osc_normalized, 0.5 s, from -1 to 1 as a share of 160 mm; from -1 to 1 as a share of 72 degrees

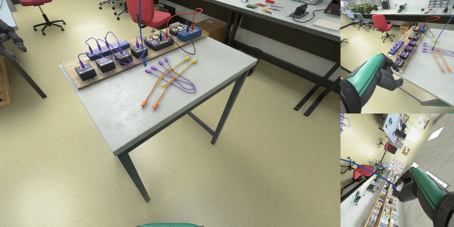R 677 79 551, 93 -29 -22, 30 95 0, 0, tips 14 36 123, 16 58 125, 7 45 63, -10 43 56, -22 42 51. L 523 384 212, 0 -46 -89, -100 1 -1, 13, tips 15 -27 124, 15 -66 125, 6 -43 74, -10 -40 66, -21 -39 59. Base. Head 0 40. Camera 162 0 400, 64 0 -77, 0 -100 0

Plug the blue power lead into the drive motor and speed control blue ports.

[0.000, 0.000, 0.000, 0.000, 0.000, 0.000, 1.00, 0.000, 0.000, 0.000, 0.000, 0.000, 0.000, 0.000, 0.000, 0.008, 0.000, 0.000, 0.000, 0.000, 0.000, 0.000, 0.000, 0.000, 0.000, 0.000, 0.000, 0.000, 0.73, 0.000, 0.000, 0.000, 0.000, 0.000, 0.000, 0.000, 0.000, 0.000, 0.000, 0.000, 0.000, 0.000, 0.000, 0.000, 0.000, 0.000, 0.000, 0.000, 0.000]
